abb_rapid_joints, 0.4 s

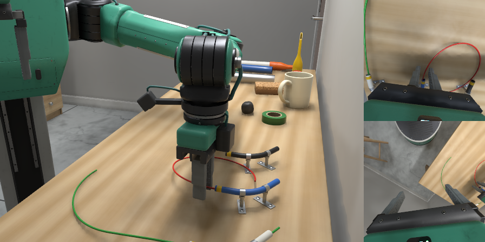R joints 96 18 -71 89 -84 110 -107, 577 -28 1042, 0 0 -100, 0 100 0, 110. L joints 77 37 -70 79 77 -99 79, 696 265 847, 0 0 -100, -65 76 0, 22. Torso joints 513. Camera 1121 17 1153, -84 41 -36, 44 90 0
T_ROB_R: MoveAbsJ [96.3,17.9,-71.4,89.1,-84.1,110.5,-106.7], vmax, fine, tool0;
T_ROB_R: g_MoveTo 110.0;
T_ROB_L: MoveAbsJ [76.5,37.1,-69.8,78.6,76.9,-99.3,79.3], vmax, fine, tool0;
T_ROB_L: g_MoveTo 22.4;
Set_torso [513.3];

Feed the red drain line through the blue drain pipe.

T_ROB_R: MoveAbsJ [96.3,17.9,-71.4,89.2,-84.1,110.5,-106.7], vmax, fine, tool0;
T_ROB_L: MoveAbsJ [76.3,38.0,-70.0,81.1,77.3,-99.3,71.9], vmax, fine, tool0;
